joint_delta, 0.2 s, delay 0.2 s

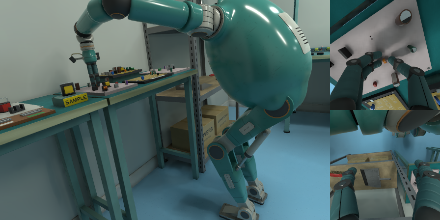R joints 53 110 40 135 -30 113 166, 220 -283 1036, 1 -1 -100, 0 100 -1, 126, tips 0 -75 146, 12 74 147, -12 74 147. L joints 116 98 -91 88 -76 81 -15, 520 479 832, 1 0 -100, 87 -49 1, 13, tips 0 16 145, 12 -15 147, -12 -14 146. Torso joints 331. Base. Camera -321 1001 949, 62 -73 -29, -78 -61 -12

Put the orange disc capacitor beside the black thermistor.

L497500499501499495500488t500491499i500501500m500509498 B500500500
